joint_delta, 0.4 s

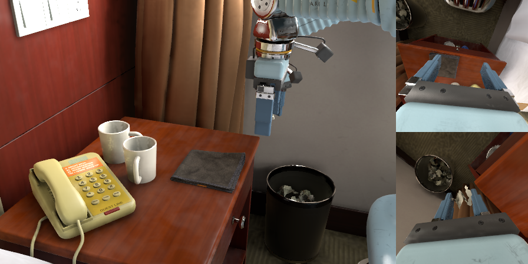R joints 3 15 -4 101 -21 63 38, 484 -322 572, 0 0 -100, 58 82 0, 42. L joints -35 24 3 84 -17 84 41, 451 7 701, 0 0 -100, 0 100 0, 94. Torso joints 170. Camera 364 702 1007, 28 -85 -44, -95 -32 1

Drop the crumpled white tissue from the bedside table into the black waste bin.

R586444453581502432382495
